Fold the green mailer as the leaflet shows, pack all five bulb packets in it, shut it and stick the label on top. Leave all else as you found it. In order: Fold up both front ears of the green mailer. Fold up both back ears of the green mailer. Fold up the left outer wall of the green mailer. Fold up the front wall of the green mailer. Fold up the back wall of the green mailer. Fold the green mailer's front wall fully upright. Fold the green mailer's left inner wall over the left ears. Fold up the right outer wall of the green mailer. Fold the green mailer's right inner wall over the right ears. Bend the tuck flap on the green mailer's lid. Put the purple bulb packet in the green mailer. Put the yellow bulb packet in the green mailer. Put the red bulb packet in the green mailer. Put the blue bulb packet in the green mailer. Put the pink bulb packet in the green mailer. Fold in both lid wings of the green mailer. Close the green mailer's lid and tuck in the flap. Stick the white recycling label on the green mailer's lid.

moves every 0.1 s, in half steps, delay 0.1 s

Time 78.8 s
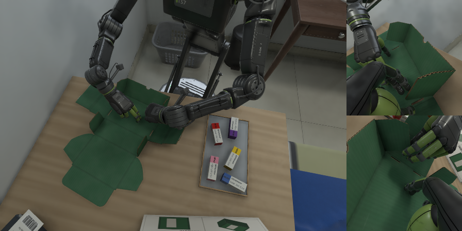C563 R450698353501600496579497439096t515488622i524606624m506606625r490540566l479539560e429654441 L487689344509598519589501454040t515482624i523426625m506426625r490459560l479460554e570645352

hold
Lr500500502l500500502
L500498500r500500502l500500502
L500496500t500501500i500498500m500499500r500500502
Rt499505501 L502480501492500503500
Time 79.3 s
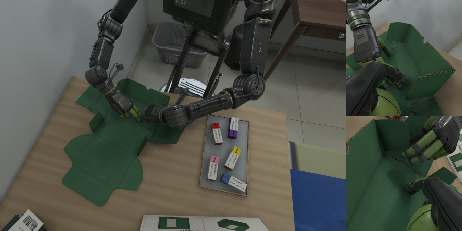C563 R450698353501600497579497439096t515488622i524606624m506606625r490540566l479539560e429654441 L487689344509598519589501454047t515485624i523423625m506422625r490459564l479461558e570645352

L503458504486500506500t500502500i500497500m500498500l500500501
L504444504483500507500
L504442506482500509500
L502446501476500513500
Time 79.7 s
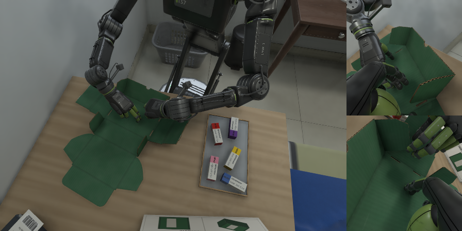C563 R450698353501600496579497439096t515488622i524606624m506606625r490540566l479539560e429654441 L487682344505599511589500454051t515486624i524420625m506420625r490459565l479461560e573643350

L502452496472500515500
L493462483473500513500
L484474465476500513500t500499500i500501500m500501500
L470488443481502511500
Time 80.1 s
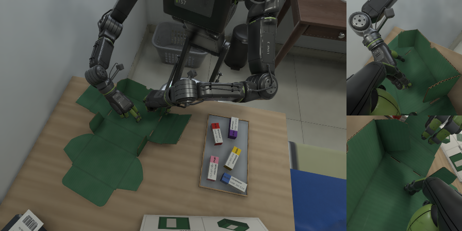C563 R450698353501600496579497439096t515488622i524606624m506606625r490540566l479539560e429654441 L487672342496600492589500454051t515486624i524420625m506420625r490459565l479461560e579641349

L460498427485500508500i500502500
L457504421486500506500
L456506418486500506500t500499500m500501500
L459508421487500507500t501495500i500502500m500502500l500500499
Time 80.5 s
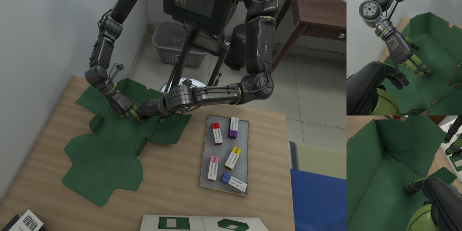C563 R450698353501600496579497439096t515488622i524606624m506606625r490540566l479539560e429654441 L479670327489597479589500454049t515486624i523421625m506421625r490459565l479461560e572638347

L462510428487500509500t500499500i500501500m500501500l501500500
Rm500492502 L472532444488500505500
L480556463494500504500
L491548482
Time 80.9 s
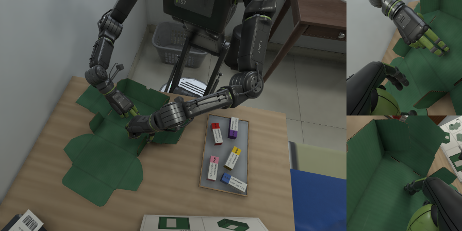C563 R450698353501600497579497439096t515488622i524606624m506606625r490540566l479539560e429654441 L471674312485595471589500454046t515483624i523423626m506422625r490459565l479461559e563636347

Rm500492503 L498520495
hold
hold
Rm501492502 L500500500
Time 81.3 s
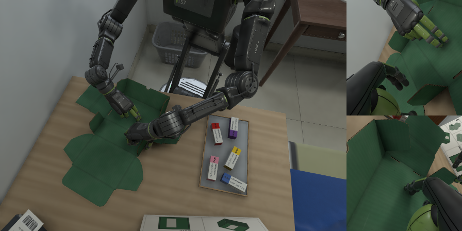C563 R450698353501600496579497439096t515488622i524606624m506606625r490540566l479539560e429654441 L470680309484594470589500454047t515484624i523423626m506422625r490459566l479461560e560638348

hold
hold
hold
L500514500
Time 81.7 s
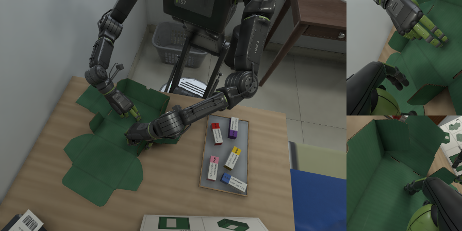C563 R450698353501600496579497439096t515488622i524606624m506606625r490540566l479539560e429654441 L470681309484594470589500454047t515484624i523423626m506422625r490459566l479461560e560638348

L500532500
L500542500
L500536500
Rm500493502 L500522500
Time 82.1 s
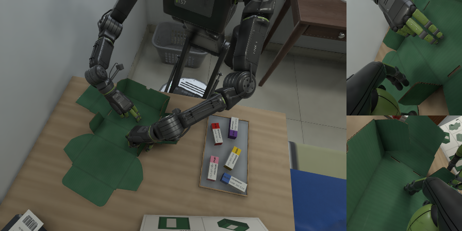C563 R450698353501600496579497439096t515488622i524606624m506606625r490540566l479539560e429654441 L470687309484594470589500454047t515484624i523423626m506422625r490459566l479461560e559640350

hold
hold
Lt500496500i500505500m500505500
hold
Lt500496500i500505500m500505500
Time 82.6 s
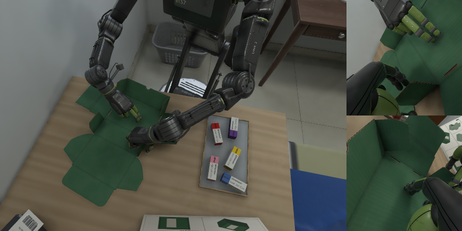C563 R450698353501600496579497439096t515488622i524606624m506606625r490540566l479539560e429654441 L470689309484594470589500454045t515484624i523423626m506423625r490459566l479461560e559641350

Lt500496500i500505500m500505500
Li500505500m500505500
L502500501t500496500i500505500m500505500
Lt500496500i500505500m500505500
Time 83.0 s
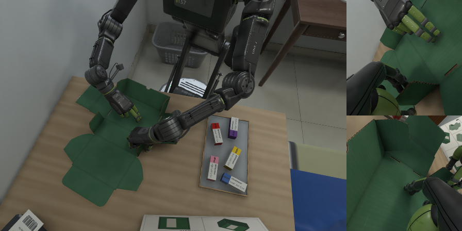C563 R450698353501600496579497439096t515488622i524606624m506606625r490540566l479539560e429654441 L470689309484594470589500454032t515478624i523431626m506431625r490459566l479461560e559641350

Lt500496500i500505500m500505500
Lt500496500i500506500m500505500
Lt500496500i500506500m500505500
Lt500496500i500506500m500505500
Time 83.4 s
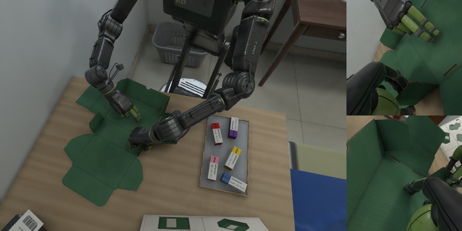C563 R450698353501600496579497439096t515488622i524606624m506606625r490540566l479539560e429654441 L470689309484594470589500454023t515474624i524437626m506436625r490459566l479461560e559641350

Lt500496500i500506500m500505500
Lt500496500i500506500m500505500
L500498500t500496500i500506500m500505500
Lt500496500i500506500m500505500
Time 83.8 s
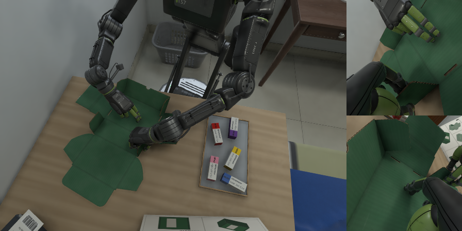C563 R450698353501600496579497439096t515488622i524606624m506606625r490540566l479539560e429654441 L470689309484594470589500454010t515469624i524445626m506443626r490459566l479461560e559641350

Lt500495500m500506499
Lt500495500m500504500
Lt500495500
Lt500492497i498507497m500503498l500500499
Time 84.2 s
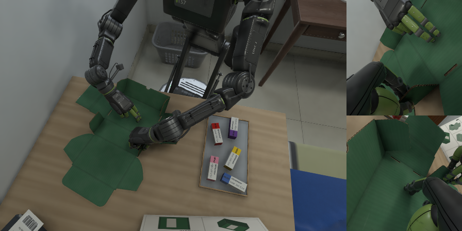C563 R450698353501600496579497439096t515488622i524606624m506606625r490540566l479539560e429654441 L470689309484594470589500454001t515465625i524448626m506449625r490459566l479461560e559641350

Lt501483493i497512495m499507495r500500497l500500497
Rm501493501 Lt503476489i496515493m499511493
Li496514494m499509495r500500497
Li494514494m500509495r500500497l501500498
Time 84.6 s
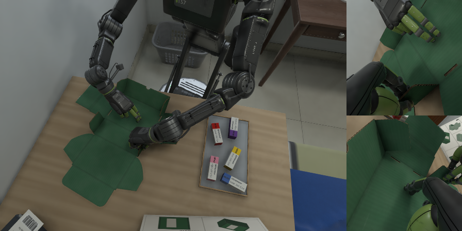C563 R450698353501600497579497439096t515488622i524606624m506606625r490540566l479539560e429654441 L470689309484594470589500454000t515463624i525450625m505450624r490459563l479461557e559641350

Lm500508496l501500498
L502498501498500499500t502477490r500500497l500500498
Rm501493503 L500498500i500515493r500500497l500500498
hold
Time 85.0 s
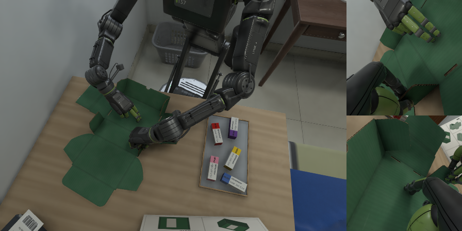C563 R450698353501600497579497439096t515488622i524606624m506606624r490540566l479539560e429654441 L470689309484594470589500454000t515463624i518450625m506451624r490460560l479461555e559641350

Lt502477490r500499497l500499498
L504496506t500477490i497513494l500499498
L506486519
L512478530
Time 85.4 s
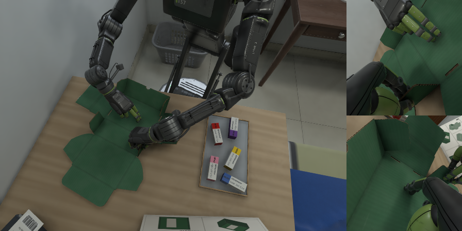C563 R450698353501600497579497439096t515488622i524606624m507607625r490540566l479539560e429654441 L470689309484594469589500454000t517464624i525451625m506451624r490459557l479460552e559641350

Rm500493502 L516478535t500476490i495512495m500507496r499499499l500499499e534502495
L518480536
L516482539
Rm498493502 L517486542
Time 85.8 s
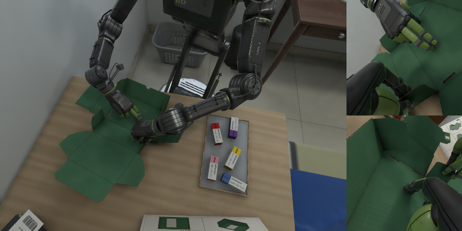C563 R450698353501600497580497440096t515488622i524606624m508607625r490540566l479539560e429654441 L473685315484594469589500454000t515464624i526451625m507452624r490458556l478459551e566642350

Rm497493502 L519492543t503475489m498506497r500499500
L519498543
L519506543
Rm497492503 L518512540
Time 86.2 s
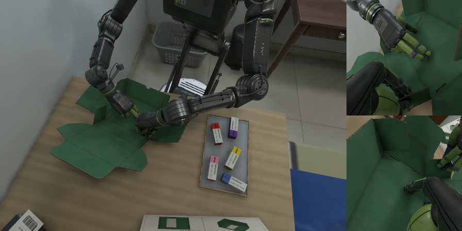C563 R450698353501600497580497440096t515488622i524606624m508607625r490540566l479539560e429654441 L477684323484593468589500454000t513464624i526452625m505452623r490457556l478459551e574645351

Rm497492503 L518518540t507475489i493512494
Rm497492503 L516520535509500500500
Rm496492502 L512518521519502503500
L506514510530502503500
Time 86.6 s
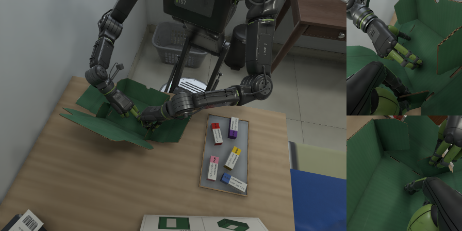C563 R450698354501600497580497440096t514489622i524606624m507607626r490540566l479539560e429654441 L480686330483594471589502454000t511463623i517451625m505450624r490457556l478459551e578647353

L505512503536502504500t509477490i502515494m500508496
Rt501504501 L504512500538502505500
L504512500537500507500
Rt502504501 L503512499538500508500
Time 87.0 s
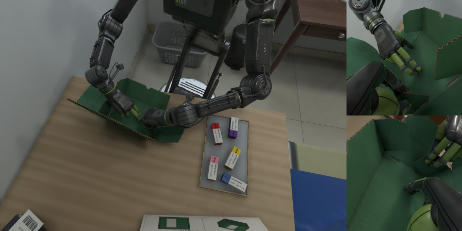C563 R450698354501600497580497440096t514488622i524606624m506607625r490540566l479539560e429654441 L481687330478597494588518456000t513463623i525452625m506450624r490457556l478459551e576648353

L502514501538502508500i494512494m500509495
L502514501538504508500
L502516501539504506500
L499518502539502506500t510476490i493513494
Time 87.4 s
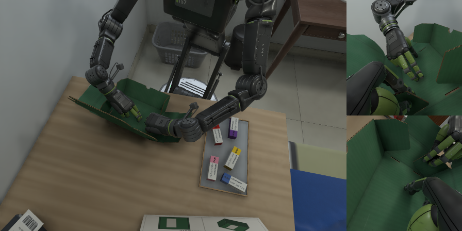C563 R450698354501600497580497440096t514488622i524606624m506606625r490540566l479539560e429654441 L482687330471594519586534462000t511463623i527452625m508450624r490457556l478459551e571648354

Rt503505501 L498520504540502509500
L497520505534502508500t508476491i495513494m497509495
L496522507524502505500
L496524509
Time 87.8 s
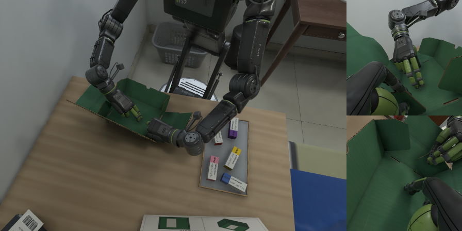C563 R450698354501600496580497440096t514488622i524606624m506607625r490540566l479539560e429654441 L482687330467586538584546470000t507465622i518449625m506452624r490457556l478459551e567648354

Rt504504501 L495524511506502501500
L495524511496502500500
L494524513482502500500
Rt505504501m498492502 L496522513473502500500
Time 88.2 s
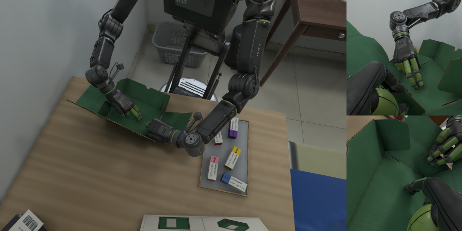C563 R450698354501600496580497440096t514488622i524606624m506607625r490540566l479539560e429654441 L482687330467587538584545470000t506465622i518449625m503452624r490457556l478459551e567648354

L496520513470500501500
L495518511469500500500e535510506
L495514511468500502500e531506504
Rt505504501 L496512509466502501500
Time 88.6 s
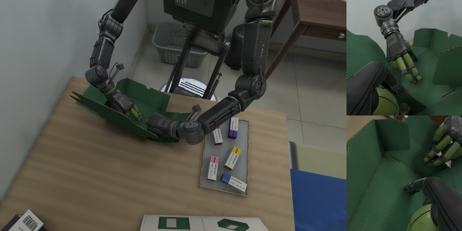C563 R450698354501600496580497441096t514488622i524606624m506607625r490540566l479539560e429654440 L482688332468594515585535460000t508465623i518453624m503452624r490457556l478459551e575650355

L496512509466502501500t507475491i502510496
Rt505504501 L496510509466500501500
L496510509466500501500
Rm498491502 L496508507471500499500t503475491m502509495
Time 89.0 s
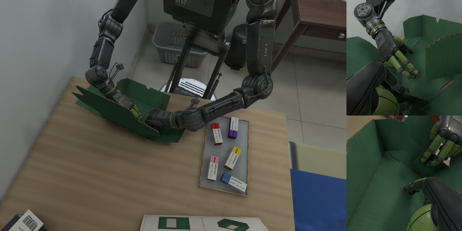C563 R450698354501600497580497441096t515488622i524606624m506607625r490540566l479539560e429654440 L482689333469594487585521452000t512465623i523454624m503451624r490457556l478459551e582651357

hold
L496504503496502500500
L497504501
Lt501475490m501509494
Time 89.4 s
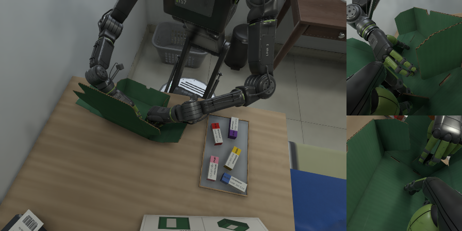C563 R450698353501600497580497441096t515488622i524606624m507606625r490540566l479539560e429654440 L482689333470593478585516450000t512465624i524454624m504452624r490457556l478459551e583651357

hold
hold
Rt504504501 Lt500475489i496510495m503510493
L498506499t502465483i494515493m502515490
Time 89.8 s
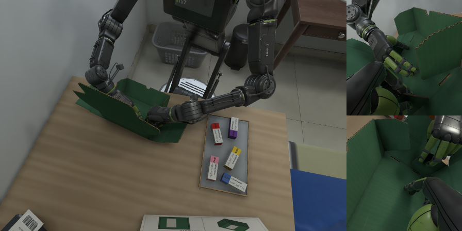C563 R450698353501600497580497441096t515488622i524606624m507606625r490540566l479539560e429654440 L482689333470593478585516450000t512465624i524454624m502452624r490457556l478459551e583651357

Rm497491503 L498510499t504461479i495517491m502517488
L498516499m500516489
L496520500m499515490
L496522498i494518490
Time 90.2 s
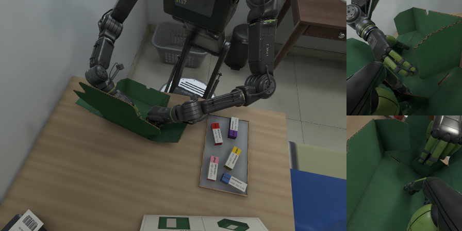C563 R450698353501600496580497441096t515488622i524606624m506606625r490540566l479539560e429654440 L482690333469593478585516450000t512464623i523453625m506452624r490457556l478459551e584651357

L497524496500500500500i493519490
L498524495
L498524495t508463480
hold
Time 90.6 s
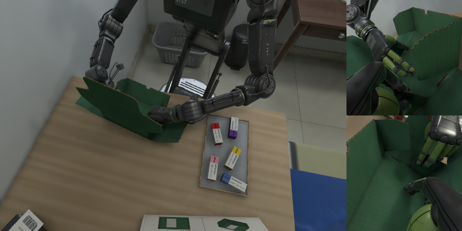C563 R450698354501600496580497441096t514489622i524606624m506607626r490540566l479539560e429654440 L482691334468592477585517450000t512463623i524452625m506451624r490457556l478459551e584652358

Rt505504501m499491502
hold
Rt504507502i500496501m499487501
R495506506t505506501i500498501m499488501
R495478506508500502500t504507502i500496501m499486501
R493448505m500487501
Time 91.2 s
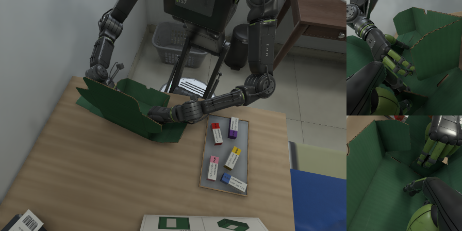C563 R450697355501600498580498440094t517493623i524604625m505600626r490540566l479539560e429654441 L482691333468592477585517450000t513463623i524452625m506451624r490457556l478459551e584652358

R495428502502498501500t498500501i500497500m501499499
R495422511t497496500i500501500m501508499
R491420522500498500500t497499500i500499500m501506499
R487420536t499495499i500504499m501510499
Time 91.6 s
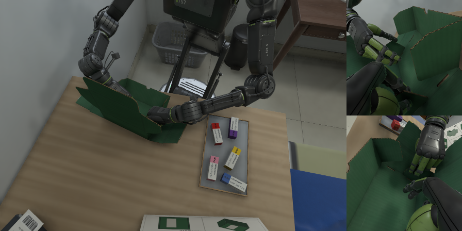C563 R449682357500600499581499441093t516492624i524602625m506598626r490540566l479539560e425650440 L481691333468592477585517450000t513463623i524452625m506451624r490457556l478459551e584652358

R484420546t499499500i500501500m501503500
R486438542501506494500t500495499i500504499m500506500
R486464533501514485500
R488484525502522479500m500503500
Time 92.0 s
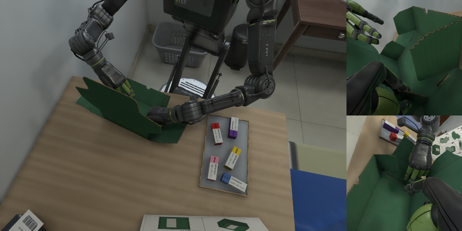C563 R446667365503600498579497439096t515489623i524604625m506604625r490540566l479539560e419646446 L481691333468592477585517450000t513463623i524452625m506451624r490457556l478459551e584652358

R489490521501526476500
R490494520499526475500i500503499
R490496520497528474500
R490498520499528475500
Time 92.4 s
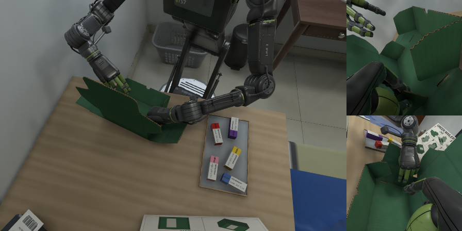C563 R444665371522597495562482424096t515487623i524604625m506606625r490540566l479539560e418649459 L481691333468592477585517450000t513463623i524452625m506451624r490457556l478459551e584652358

R489500521499526475500
R489500521499526475500
R491500522499528475500
R491500522499528475500
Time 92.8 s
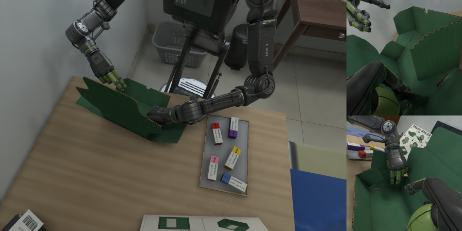C563 R443665375538591488541471414096t515487623i524605624m506606625r490540566l479539560e420652471 L481691333468592477585517450000t513463623i524452625m506451624r490457556l478459551e584652358

R491502522499528475500
R492500521499526475500
R492502521499526475500
R492502521499526475500
